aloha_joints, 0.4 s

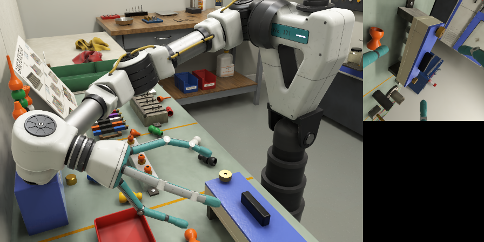R joints 78 3 -83 45 -41 103 74, 456 182 134, -79 47 -38, -35 16 92, 150, tips 0 -82 199, 70 40 199, -71 41 200. Torso joints 315. Base. Camera 698 544 510, -44 -77 -47, -87 50 -1
[1.358, 0.057, -1.450, 0.786, -0.714, 1.800, 1.295, 0.86, 0.000, -0.082, 0.199, 0.070, 0.040, 0.199, -0.071, 0.041, 0.200, 0.315, 0.000, 0.000, 0.000]

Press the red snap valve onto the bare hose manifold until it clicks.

[1.406, 0.411, -1.397, 1.394, -0.915, 1.650, 1.247, 0.65, 0.000, -0.062, 0.199, 0.052, 0.030, 0.199, -0.054, 0.031, 0.200, 0.315, 0.000, 0.000, 0.000]
